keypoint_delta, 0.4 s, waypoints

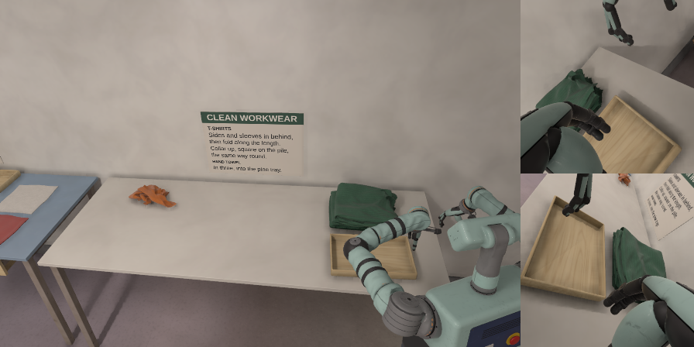R 750 1205 1330, 11 99 -9, -73 14 66, 65, tips 13 0 104, 18 78 106, 4 78 105. L 563 1207 1251, -3 99 -13, -21 -14 -97, 67, tips 12 0 105, 18 -79 105, 4 -79 105. Base. Camera 1449, -3 55 83, 100 6 0

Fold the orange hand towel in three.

R501500499503500498496500504t500500500i500500500m500500500 L502500500500501505498499496t501500499i500499500m500499500 B538557452
